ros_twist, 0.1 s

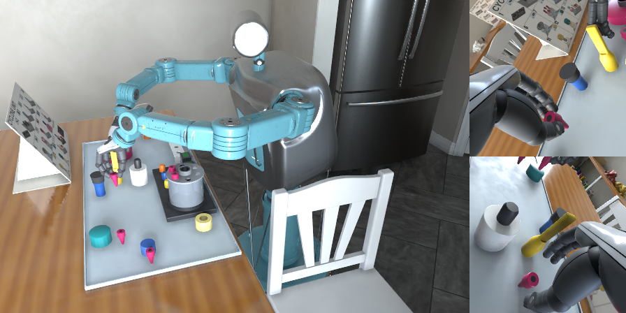R 609 -142 83, 0 0 -100, 70 72 0, 60, tips 15 9 124, 21 84 125, 4 85 125. L 659 96 146, 1 1 -100, -77 64 0, 16, tips 15 -31 124, 21 -60 125, 4 -62 126. Base. Camera 728 1234 804, -33 -81 -49, -92 38 0

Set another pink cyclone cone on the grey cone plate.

right_twist: {linear: {x: 0.000, y: 0.000, z: 0.000}, angular: {x: 0.00, y: 0.00, z: 0.00}}
right_gripper: {position: 0.061}
right_thumb: {thumb_x: 0.000, thumb_y: 0.000, thumb_z: 0.000}
right_index: {index_x: 0.000, index_y: 0.000, index_z: 0.000}
right_middle: {middle_x: 0.000, middle_y: 0.000, middle_z: 0.000}
left_twist: {linear: {x: -0.198, y: 0.038, z: 0.103}, angular: {x: -0.01, y: 0.00, z: -0.36}}
left_gripper: {position: 0.001}
left_thumb: {thumb_x: -0.009, thumb_y: 0.035, thumb_z: 0.012}
left_index: {index_x: 0.006, index_y: -0.012, index_z: 0.003}
left_middle: {middle_x: 0.000, middle_y: 0.000, middle_z: 0.000}
cmd_vel: {linear: {x: 0.000, y: 0.000}, angular: {z: 0.00}}
